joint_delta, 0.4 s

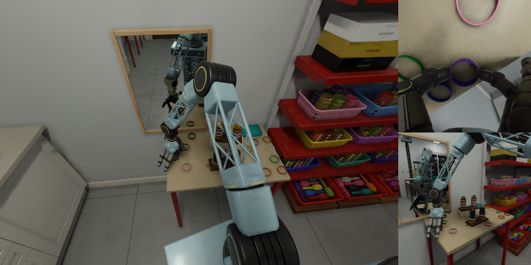R joints 9 59 22 96 -36 32 -88, 740 88 13, -1 1 -100, -54 84 2, 51, tips 0 -39 163, 30 113 166, 0 36 165, -30 112 167. Torso joints 541. Base. Camera 17 176 955, 66 -24 -71, -34 -94 0

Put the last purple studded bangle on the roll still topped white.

R508485507509504508495486t500516494i500487508m500475489r500487508 B500500500
